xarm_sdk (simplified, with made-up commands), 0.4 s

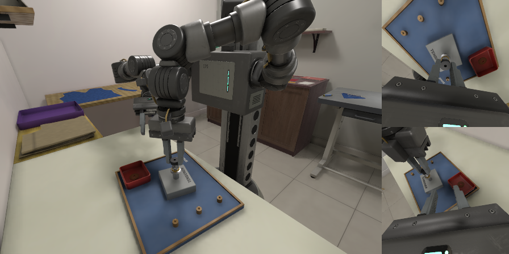R 561 98 135, 47 65 -60, 81 -59 0, 40. L 576 240 100, 0 0 -100, 55 -84 0, 23. Camera 816 580 388, -60 -68 -42, -74 67 -3
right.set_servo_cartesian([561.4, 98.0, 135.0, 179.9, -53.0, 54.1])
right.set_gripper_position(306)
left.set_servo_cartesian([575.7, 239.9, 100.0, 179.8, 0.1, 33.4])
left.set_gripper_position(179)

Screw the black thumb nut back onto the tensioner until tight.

right.set_servo_cartesian([561.6, 97.7, 134.7, 179.9, -53.0, 54.0])
left.set_servo_cartesian([576.0, 240.0, 99.7, 179.8, 0.0, -21.1])
left.set_gripper_position(104)
